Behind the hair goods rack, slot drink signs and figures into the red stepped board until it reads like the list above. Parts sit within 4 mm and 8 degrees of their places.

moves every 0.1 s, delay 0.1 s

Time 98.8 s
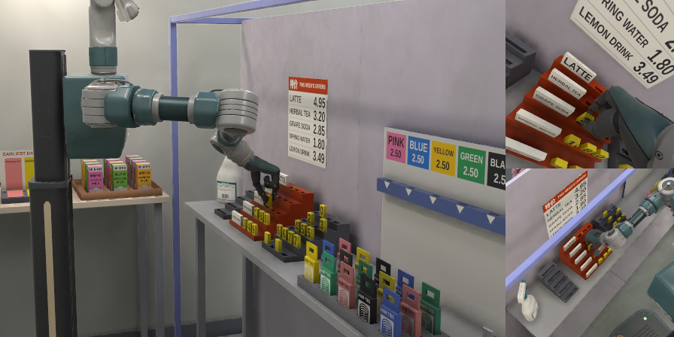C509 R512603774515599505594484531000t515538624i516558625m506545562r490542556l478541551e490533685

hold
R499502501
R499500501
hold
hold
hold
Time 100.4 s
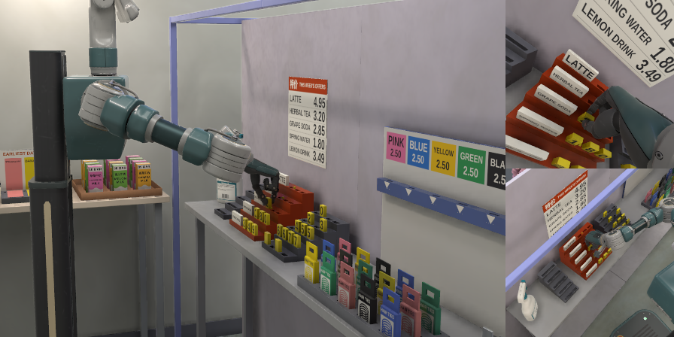C509 R511604774515599505594484531000t515537624i516558625m506545562r490542556l478541551e484560680

R499499501t500499500i500502500r500499500
Rt500498500i500502500
Rt500498500i499502500
R499499501500500499500t500494500i499505500m500500502r500500502l500499501
Ri499504500m500500504r500500504l500499503
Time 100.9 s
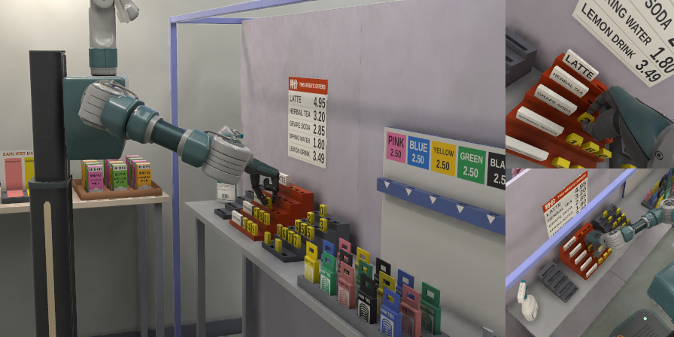C509 R511604774516599505594484531005t515534624i515562625m506545563r490541556l478541551e484561680

R498499501501500499500m500498508r500499503
R498495500m500499505r500499506l501499506
R499489500500499499500m500497505
R499480501499493499500m500499504r500500504
R499476498497486499500r500500502l500500502
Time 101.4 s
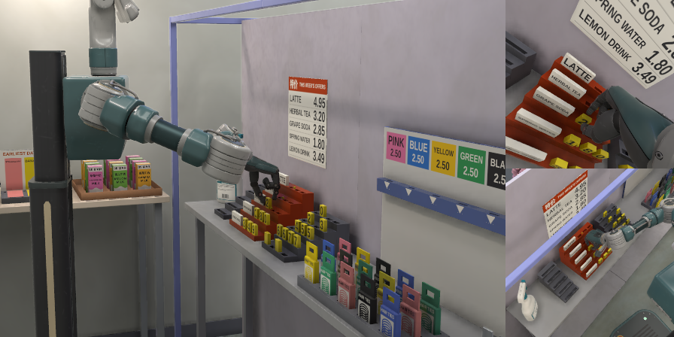C509 R511601774517598506593482532009t515530624i515565625m507543570r490540563l478539558e484561680

R500481487496477499500r500500502
R502491475495470499500m500501502r500500502
R502499468494463499500l501500501
R501502467493460498500
R501502469494460498500e483466461
